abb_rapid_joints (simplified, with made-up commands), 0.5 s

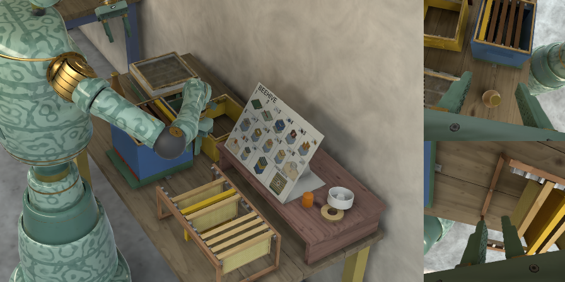R joints 55 54 -67 108 108 -118 58, 394 -292 241, -14 -9 -99, 53 -85 1, 21. L joints 37 62 -27 115 132 -102 -19, 400 250 385, 0 -58 -82, -100 0 0, 62. Torso joints 372. Base. Camera -416 -1767 1664, 40 66 -64, 86 -51 0
T_ROB_R: MoveAbsJ [55.3,53.7,-67.3,108.1,107.7,-118.2,58.4], v10, fine, tool0;
T_ROB_R: g_MoveTo 21.1;
T_ROB_L: MoveAbsJ [37.4,62.4,-26.7,115.2,131.7,-102.4,-18.9], v10, fine, tool0;
T_ROB_L: g_MoveTo 62.2;
Set_torso [372.1];
Set_base [0.0,0.0,0.0];

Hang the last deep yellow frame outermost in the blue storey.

T_ROB_R: MoveAbsJ [49.7,69.0,-62.4,105.3,108.3,-106.2,57.1], v300, fine, tool0;
T_ROB_L: MoveAbsJ [37.5,62.4,-26.8,115.2,131.6,-102.4,-18.9], v10, fine, tool0;
Set_base [-0.1,0.0,0.0];
